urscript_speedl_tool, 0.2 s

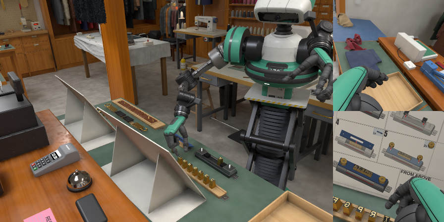R 27 588 898, 24 90 -37, -82 -1 -57, 14, tips 15 26 124, 15 67 125, 6 43 72, -10 41 66, -22 40 59. L 371 274 724, -73 63 -27, -38 -4 92, 96, tips 15 12 123, 21 -106 124, 4 -106 125, -13 -107 122, -28 -104 102. Camera 1499, -2 42 91, 100 5 0

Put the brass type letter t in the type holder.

speedl(in_tool([-0.054, 0.022, 0.064, 0.02, -0.02, 0.01]), a=5) # right
rq_move(218) # right
set_thumb([0.000, 0.000, 0.000]) # right
set_index([0.000, 0.000, 0.000]) # right
set_middle([0.000, -0.001, 0.005]) # right
set_ring([0.000, 0.000, 0.000]) # right
set_little([0.000, 0.000, 0.000]) # right
speedl(in_tool([0.000, 0.000, 0.000, 0.00, 0.00, 0.00]), a=5) # left
rq_move(0) # left
set_thumb([0.000, 0.000, 0.000]) # left
set_index([0.000, 0.000, 0.000]) # left
set_middle([0.000, 0.000, 0.000]) # left
set_ring([0.000, 0.000, 0.000]) # left
set_little([0.000, 0.000, 0.000]) # left
